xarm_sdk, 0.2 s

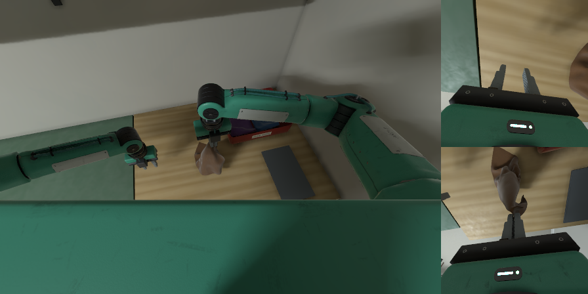R 449 27 276, 1 1 -100, 24 -97 0, 3. L 435 313 109, 0 0 -100, 24 -97 0, 37. Base. Head 0 60. Camera 122 2 816, 50 0 -87, 0 -100 0
right.set_servo_cartesian([449.4, 27.2, 275.7, -179.8, -0.6, 14.1])
right.set_gripper_position(20)
left.set_servo_cartesian([434.6, 312.8, 108.9, -179.8, 0.1, 14.1])
left.set_gripper_position(284)
base.move(0.0, 0.0, 0.0)
head.move(0.0, 59.9)

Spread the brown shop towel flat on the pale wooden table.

right.set_servo_cartesian([440.9, 8.3, 252.8, -179.8, -0.5, 14.1])
right.set_gripper_position(28)
left.set_servo_cartesian([435.0, 312.6, 108.9, -179.7, 0.1, 14.1])
base.move(0.1, -0.2, 0.0)
head.move(0.0, 60.0)
